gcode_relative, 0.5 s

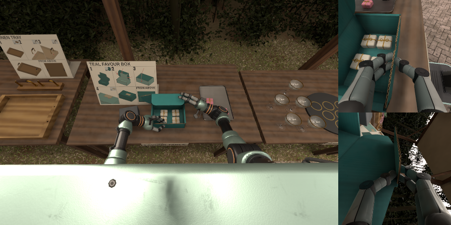R 550 -76 202, 39 91 17, -37 -2 93, 0, tips 0 -5 143, 12 13 149, -12 12 148. L 437 37 62, 14 -74 -66, -99 -10 -9, 0, tips 0 7 146, 12 -9 147, -12 -9 147. Base. Camera 115 -1 825, 47 0 -88, -1 -100 0

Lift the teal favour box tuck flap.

T1 G91 G1 X-3.1 Y-0.7 Z9.4 A-0.2 B12.1 C0.0 S0.0
T1 M100 (thumb) 0.0 -1.1 0.5
T1 M100 (index) 0.0 15.6 6.3
T1 M100 (middle) 0.0 11.1 4.1
T2 M100 (thumb) 0.0 9.1 3.6
T2 M100 (index) 0.0 -7.3 2.4
T2 M100 (middle) 0.0 -7.3 2.3
